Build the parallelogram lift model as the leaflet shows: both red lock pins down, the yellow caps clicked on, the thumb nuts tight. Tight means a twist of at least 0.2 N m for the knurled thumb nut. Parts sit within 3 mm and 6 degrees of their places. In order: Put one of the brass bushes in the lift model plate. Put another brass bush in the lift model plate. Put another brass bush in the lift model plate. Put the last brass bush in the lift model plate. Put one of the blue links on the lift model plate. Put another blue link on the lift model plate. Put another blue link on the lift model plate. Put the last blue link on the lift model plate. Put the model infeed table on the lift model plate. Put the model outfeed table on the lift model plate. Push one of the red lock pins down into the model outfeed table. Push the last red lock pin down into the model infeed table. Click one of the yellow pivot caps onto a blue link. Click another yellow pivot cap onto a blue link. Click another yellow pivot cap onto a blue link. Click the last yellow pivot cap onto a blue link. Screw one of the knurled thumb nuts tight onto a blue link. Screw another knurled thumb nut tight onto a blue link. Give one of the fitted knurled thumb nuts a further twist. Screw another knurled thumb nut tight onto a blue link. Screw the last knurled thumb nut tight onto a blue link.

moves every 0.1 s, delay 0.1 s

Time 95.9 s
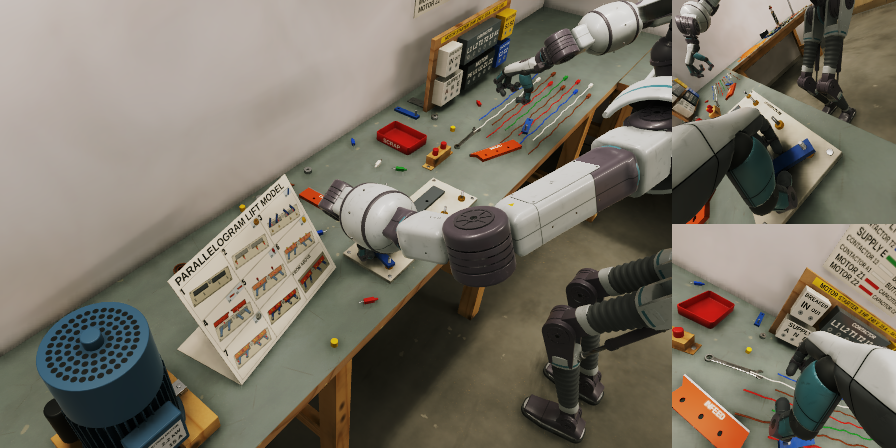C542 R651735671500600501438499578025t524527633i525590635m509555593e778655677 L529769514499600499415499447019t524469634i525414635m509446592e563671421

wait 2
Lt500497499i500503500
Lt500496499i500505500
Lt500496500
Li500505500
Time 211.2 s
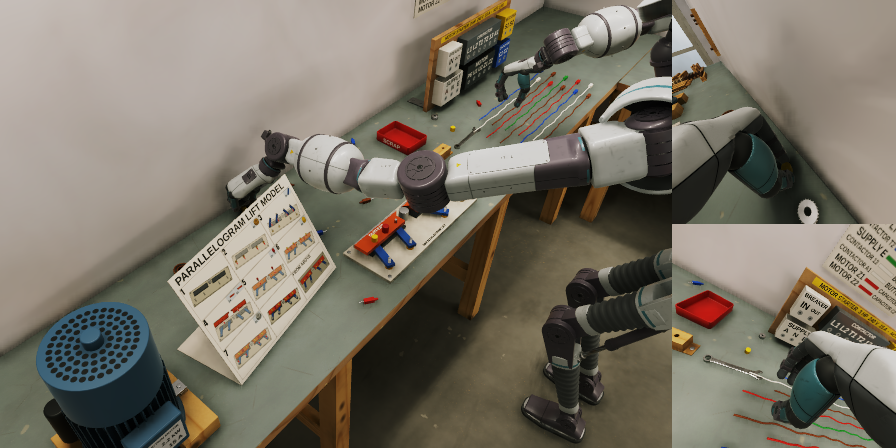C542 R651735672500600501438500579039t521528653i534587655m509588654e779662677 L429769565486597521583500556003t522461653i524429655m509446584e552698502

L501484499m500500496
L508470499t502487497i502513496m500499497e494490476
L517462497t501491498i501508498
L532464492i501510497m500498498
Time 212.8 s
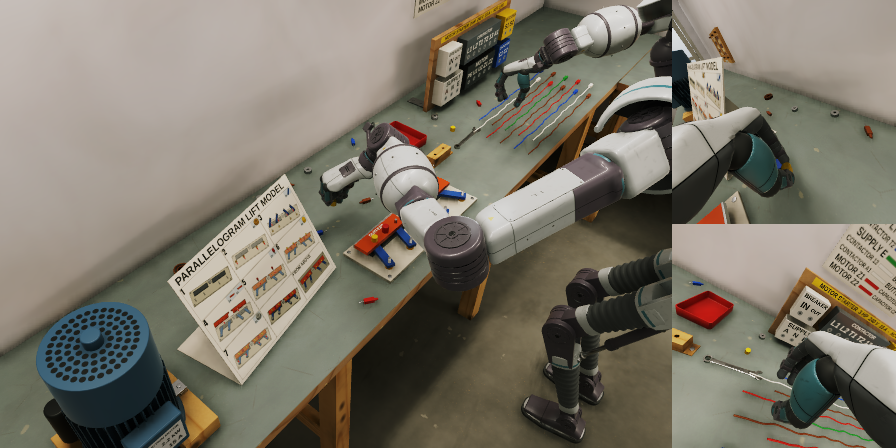C542 R651735672500600501438500579039t521528653i534587655m509588654e779662677 L501750548486596523590503543004t522460653i524428655m509444578e559692438

L562501486499515500500e516486463
L561502486500515500500e516484466
L559502487500515500500e515483469
L551502488500513499500
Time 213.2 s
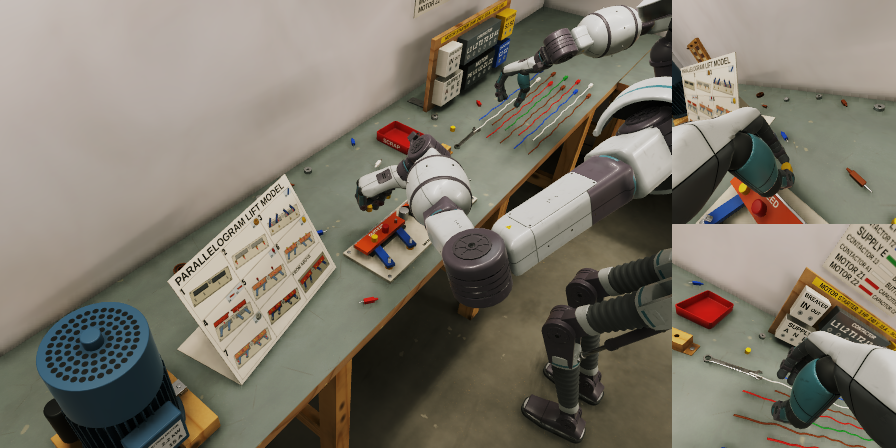C542 R651735672500600501438500579039t521528653i534587655m509588654e779662677 L526750543489596524597505523004t522460653i524428655m509444578e565687423

L540503491500510499500
L526505494500507499500
L515506497500505500500t503484495i503515495
L506506499t502489497i501510497
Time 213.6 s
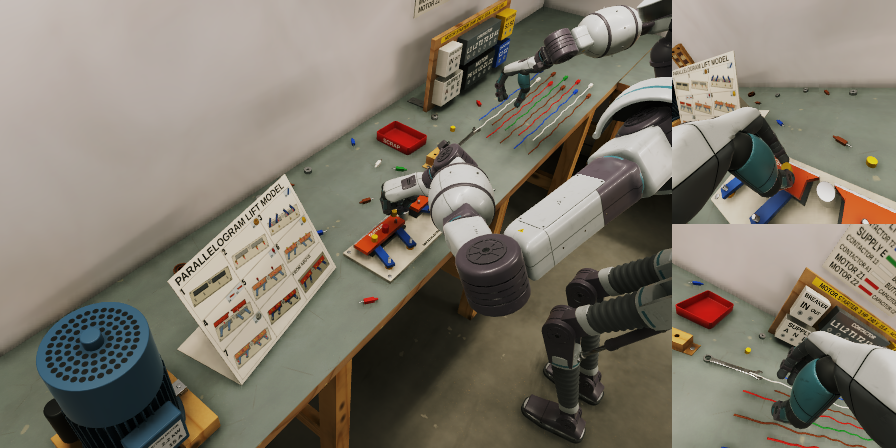C542 R651735672500600501438500579039t521528653i534587655m509588654e779662677 L541752539492596525599505511004t522460653i524428655m509444578e570683415

L502505500t502491498i501508498
L500503500500501499500
L500501500
hold
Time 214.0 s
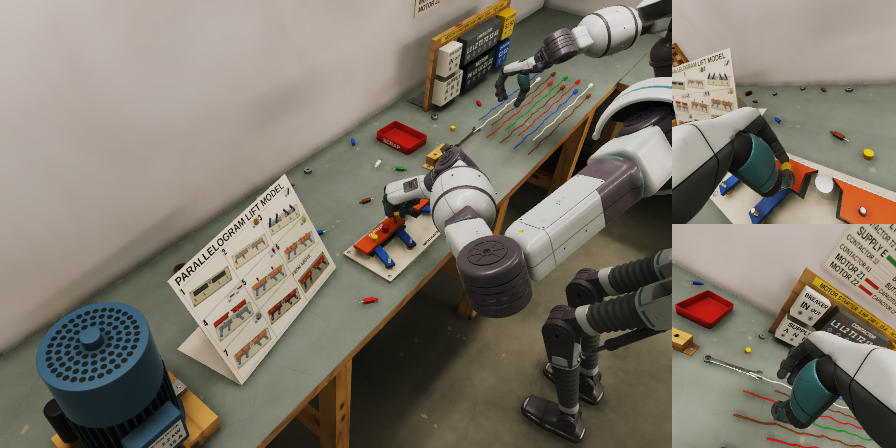C542 R651735672501600501438500579039t521528653i534587655m509588654e779662677 L542753539493597525600505509005t522461654i524427656m509444578e571683414

hold
hold
L500502499
L500505498501500500500
L500507499
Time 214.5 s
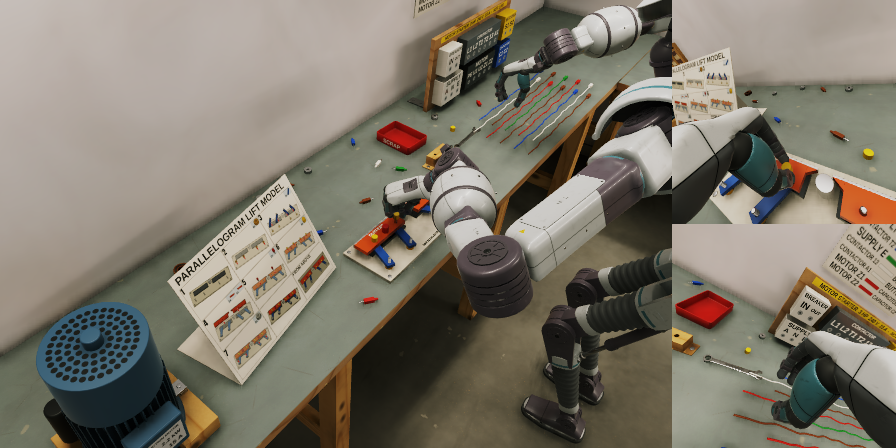C542 R651735672501600501438500579039t521528653i534587655m509588654e779662677 L542754539494596525600504508005t522461654i524427656m509444578e571682414

L500507499
L500507500
L500507500t500494499i501507498
L500505500t500498499i500502499
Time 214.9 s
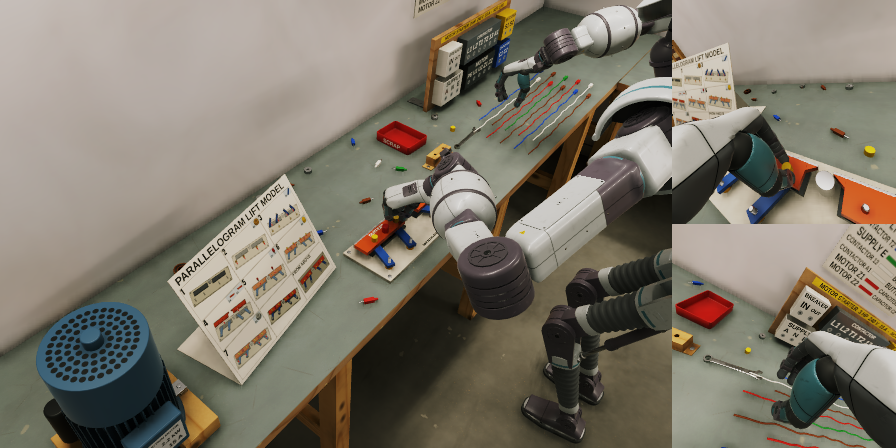C542 R651735672501600501438500579039t521528653i534587655m509588654e779662677 L542757539494596526600504508005t523461654i524427656m509444578e571683413

L500502500t500500499i500499500
Lt500501500
Li500499500
Lt500501500i500499500
Lt500503500i499497500
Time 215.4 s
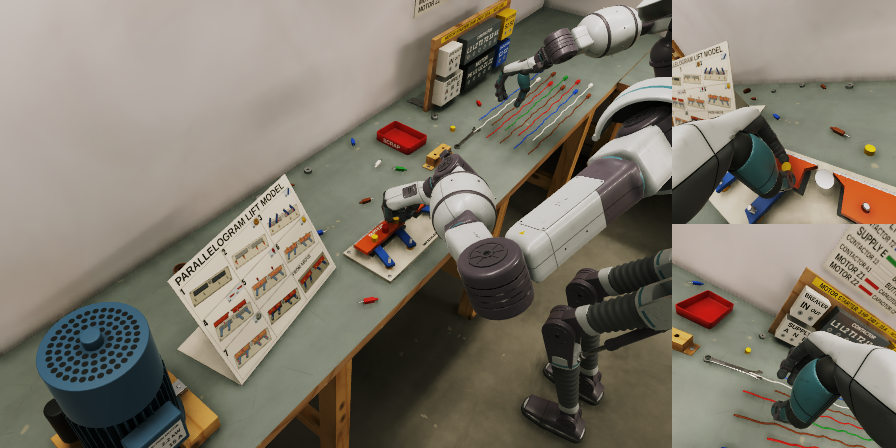C542 R651735672501600501438500579039t521528653i534587655m509588654e779662677 L542758539494596526600504508007t522463654i524426656m509444578e571684413

Lt500506500i499492500m500502503
Lt500506500i499491500m500500505
Lt499503499i499494499m500501510
Lt499500499m500499506
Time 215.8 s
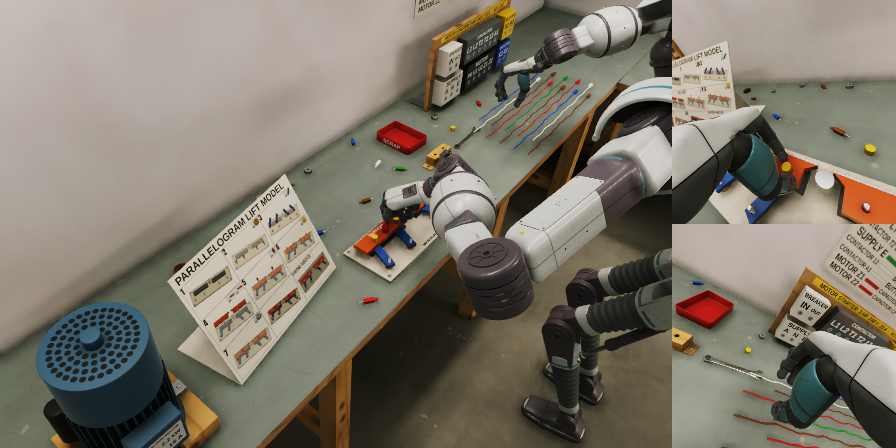C542 R651735672501600501438500579039t521528653i534587655m509588654e779662677 L542758539494596526600504508015t522468654i523419656m509445581e571684413

Lt499498500m500500503
Lm500500503
Lm500500503
hold
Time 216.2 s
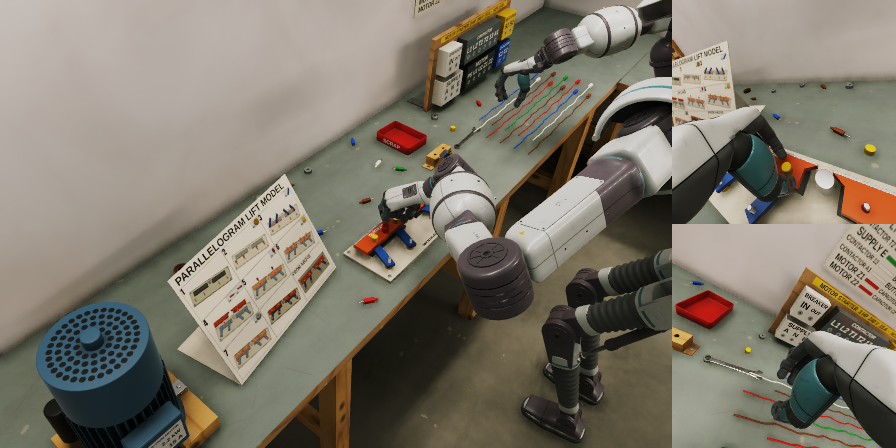C542 R651735672501600501438500579039t521528653i534587655m509588654e779662677 L542758539494596526600504508016t521467653i523417655m509445588e571684413

Lm500500503
hold
L500499500499500500500
L500496501496500499500m500500502
L500492503491500498500
L499491505483500496500
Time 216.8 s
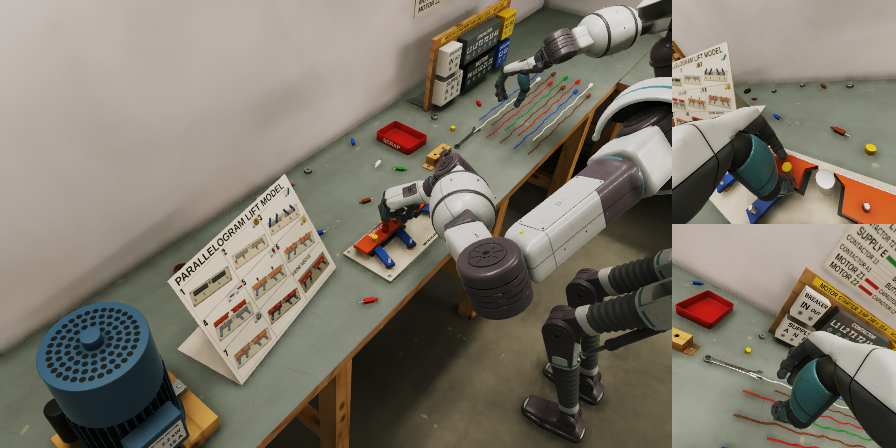C542 R651735672501600501438500579039t521528653i534587655m509588654e779662677 L542757539494597524600504508015t521467653i523417655m509445592e571684414

L499491507478500495500t500498500i500501500
L499494506484500496500t500494500i500504500
L500497503
Lt500495500i500505500e498498503
